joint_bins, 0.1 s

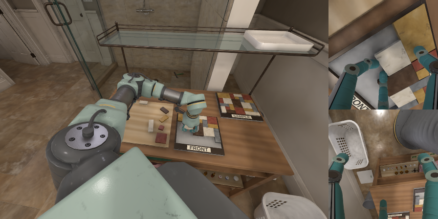R joints 91 59 -77 131 -124 125 119, 367 -265 235, 0 0 -100, 0 100 0, 142, tips 0 -82 147, 71 41 147, -71 41 147. L joints 68 50 -86 111 -148 101 70, 466 274 32, 11 9 -99, 77 62 15, 58, tips 0 74 147, 15 -9 147, -17 -10 149. Torso joints 325. Base. Head 47 46. Camera 80 59 622, 47 51 -72, 73 -68 0

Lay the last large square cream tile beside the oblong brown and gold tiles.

128 128 128 128 128 128 128 255 128 128 128 128 128 128 128 128 128 128 128 128 128 128 128 128 102 128 128 128 128 128 128 127 128 128 128 128 128 128 128 128
